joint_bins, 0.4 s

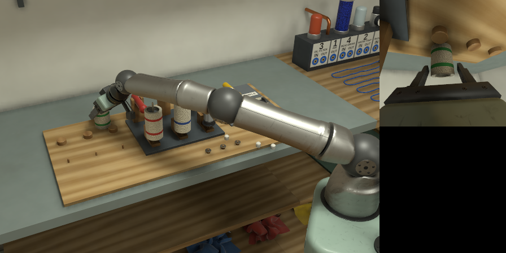R joints -11 70 -49 42 47 37 -2, 899 -97 73, 66 -21 -72, 31 95 0, 72. Torso joints 467. Base. Camera 144 995 825, 30 -79 -54, -94 -35 -1

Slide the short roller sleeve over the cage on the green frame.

127 128 127 129 127 128 130 120 128 128 128 128
